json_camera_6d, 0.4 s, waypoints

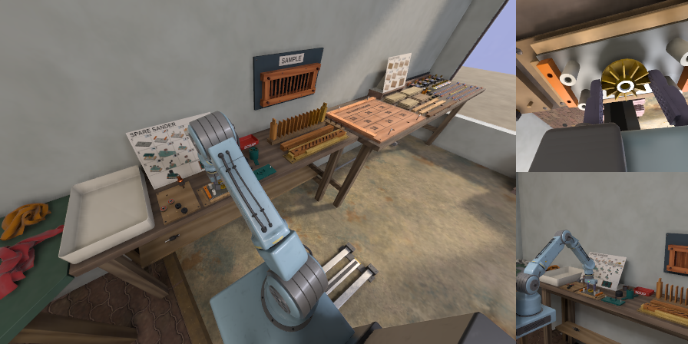R -207 68 875, 0 72 70, 84 -38 38, 53. Base. Camera 686, 0 -72 -70
{"arm": {"position": [-0.207, 0.068, 0.875], "rotation": [-0.537, -0.587, 0.606, 0.844, -0.376, 0.383], "gripper": 0.053}, "base": [0.000, 0.000, 0.000]}

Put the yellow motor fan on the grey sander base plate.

{"arm": {"position": [-0.207, 0.074, 0.881], "rotation": [-0.538, -0.583, 0.609, 0.843, -0.371, 0.390], "gripper": 0.043}, "base": [0.000, 0.000, 0.000]}
